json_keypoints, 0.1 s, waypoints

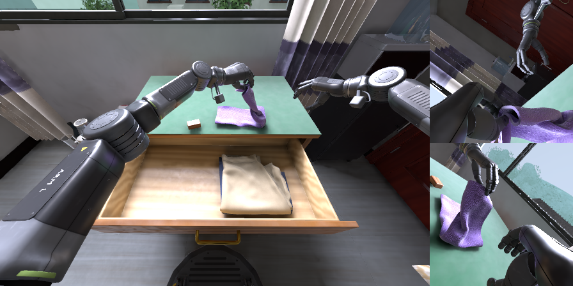R 684 -364 289, 35 22 -91, 64 66 40, 54, tips 15 13 124, 21 81 125, 4 81 125, -13 82 121, -27 84 110. L 738 -135 326, 45 -50 -74, -14 78 -62, 0, tips 17 -45 122, 22 -60 127, 5 -57 126, -13 -50 122, -28 -51 109. Base. Head 0 39. Camera 172 -2 630, 65 0 -76, 0 -100 0
{"right": {"points": [642.7, -389.6, 398.8, 660.8, -387.9, 274.6, 707.9, -339.5, 304.0], "thumb": [14.8, 12.7, 124.4], "index": [20.7, 81.3, 125.1], "middle": [3.9, 81.4, 125.2], "ring": [-12.6, 81.7, 121.5], "little": [-27.0, 83.8, 109.6]}, "left": {"points": [683.1, -75.2, 414.0, 736.2, -127.7, 319.5, 739.0, -143.2, 331.8], "thumb": [17.2, -45.5, 122.1], "index": [21.7, -60.3, 126.7], "middle": [4.5, -56.6, 126.1], "ring": [-12.9, -49.8, 121.8], "little": [-27.5, -51.5, 109.3]}, "base": [0.0, 0.0, 0.000], "head": [0.000, 0.680]}

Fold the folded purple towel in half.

{"right": {"points": [642.0, -389.7, 398.4, 660.1, -388.2, 274.2, 707.2, -339.6, 303.6], "thumb": [14.8, 12.5, 124.4], "middle": [4.0, 81.0, 125.2], "ring": [-12.6, 81.1, 121.5], "little": [-27.0, 83.5, 109.6]}, "left": {"points": [696.3, -42.9, 378.6, 745.5, -85.0, 277.1, 748.8, -101.7, 287.6], "thumb": [21.1, -79.8, 99.0], "index": [19.3, -31.2, 113.0], "middle": [5.0, -42.7, 119.1], "ring": [-12.9, -50.6, 121.8], "little": [-27.5, -51.4, 109.3]}, "base": [0.2, 0.1, 0.000], "head": [0.011, 0.676]}
